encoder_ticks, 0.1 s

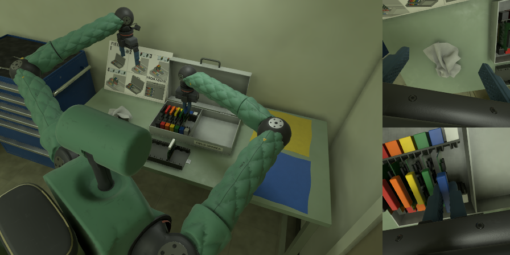R joints 99 -1 -92 86 -82 89 -118, 683 307 973, 1 0 -100, 41 -91 0, 11. L joints 158 80 -136 102 104 -108 20, 605 650 1160, 0 0 -100, 0 -100 0, 110. Torso joints 564. Base. Camera -92 -423 1835, 55 49 -68, 69 -72 3
3170,2036,1004,3022,1114,3056,709,11,3843,2960,497,3214,3227,819,2277,110,564,0,0,2048

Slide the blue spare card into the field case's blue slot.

3167,2035,1001,3022,1111,3053,710,0,3843,2960,497,3214,3227,819,2276,110,564,0,0,2048
